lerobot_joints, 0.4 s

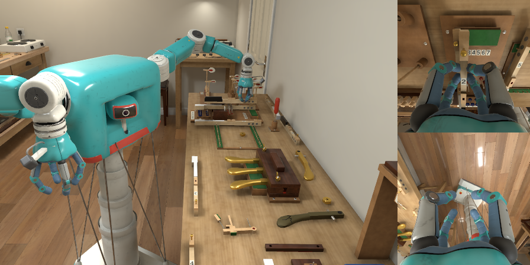R joints 94 112 -81 126 -68 91 54, 304 -438 1069, -1 0 -100, -94 35 1, 42, tips 0 -27 123, 27 0 123, 0 28 123, -27 0 123. L joints 81 111 -108 76 -65 70 -41, 290 727 947, -1 1 -100, 97 -25 -1, 15, tips 0 14 121, 14 0 121, 0 -14 121, -14 0 121. Torso joints 434. Base. Camera 845 -792 1460, -44 80 -41, 87 49 2
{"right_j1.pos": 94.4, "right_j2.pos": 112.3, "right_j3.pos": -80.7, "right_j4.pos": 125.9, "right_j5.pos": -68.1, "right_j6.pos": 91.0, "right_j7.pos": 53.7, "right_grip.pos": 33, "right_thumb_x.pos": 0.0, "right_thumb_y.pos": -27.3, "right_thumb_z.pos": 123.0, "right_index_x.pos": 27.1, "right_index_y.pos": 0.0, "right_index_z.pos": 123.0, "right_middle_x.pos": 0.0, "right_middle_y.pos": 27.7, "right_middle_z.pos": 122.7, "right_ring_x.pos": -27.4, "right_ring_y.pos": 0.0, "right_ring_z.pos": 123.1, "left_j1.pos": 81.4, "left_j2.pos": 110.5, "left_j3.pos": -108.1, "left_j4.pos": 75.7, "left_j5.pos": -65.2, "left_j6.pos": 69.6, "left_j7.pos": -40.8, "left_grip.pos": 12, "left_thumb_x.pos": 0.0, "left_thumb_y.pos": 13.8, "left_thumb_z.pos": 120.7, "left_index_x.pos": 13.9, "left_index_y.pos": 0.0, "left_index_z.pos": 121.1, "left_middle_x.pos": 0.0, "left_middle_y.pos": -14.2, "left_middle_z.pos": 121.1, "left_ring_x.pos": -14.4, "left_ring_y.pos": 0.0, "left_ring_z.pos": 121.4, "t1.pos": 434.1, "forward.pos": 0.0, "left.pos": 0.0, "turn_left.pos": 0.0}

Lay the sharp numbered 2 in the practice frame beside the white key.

{"right_j1.pos": 94.4, "right_j2.pos": 112.3, "right_j3.pos": -80.7, "right_j4.pos": 126.0, "right_j5.pos": -68.1, "right_j6.pos": 91.0, "right_j7.pos": 53.8, "right_grip.pos": 33, "right_thumb_x.pos": 0.0, "right_thumb_y.pos": -27.0, "right_thumb_z.pos": 122.5, "right_index_x.pos": 27.9, "right_index_y.pos": 0.0, "right_index_z.pos": 122.7, "right_middle_x.pos": 0.0, "right_middle_y.pos": 27.7, "right_middle_z.pos": 122.7, "right_ring_x.pos": -28.1, "right_ring_y.pos": 0.0, "right_ring_z.pos": 122.8, "left_j1.pos": 80.2, "left_j2.pos": 110.0, "left_j3.pos": -108.8, "left_j4.pos": 76.2, "left_j5.pos": -64.9, "left_j6.pos": 67.2, "left_j7.pos": -40.5, "left_grip.pos": 0, "left_thumb_x.pos": 0.0, "left_thumb_y.pos": -3.2, "left_thumb_z.pos": 110.6, "left_index_x.pos": -13.1, "left_index_y.pos": 0.0, "left_index_z.pos": 100.1, "left_middle_x.pos": 0.0, "left_middle_y.pos": 11.8, "left_middle_z.pos": 102.1, "left_ring_x.pos": 13.6, "left_ring_y.pos": 0.0, "left_ring_z.pos": 100.4, "t1.pos": 434.1, "forward.pos": 0.0, "left.pos": 0.0, "turn_left.pos": 0.0}
